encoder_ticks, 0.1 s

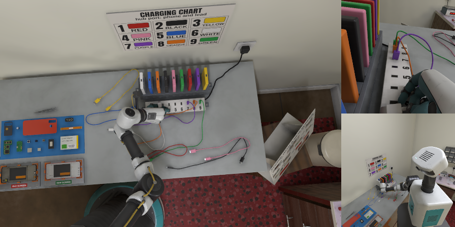R joints -3 42 70 0 -87 153, 265 -681 851, 23 -43 -87, -86 -51 3, 8, tips 19 30 107, 18 64 108, 6 43 73, -10 40 62, -21 39 57. Torso joints 430. Base. Camera 48 -548 2091, 12 -11 -99, -72 -70 -1
2017,2530,2844,2045,1056,3790,8,19,30,107,18,64,108,6,43,73,-10,40,62,-21,39,57,430,0,0,2048

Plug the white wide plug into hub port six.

2022,2524,2833,2040,1062,3788,2,18,35,107,18,61,108,6,44,74,-10,40,67,-21,39,60,430,0,0,2048
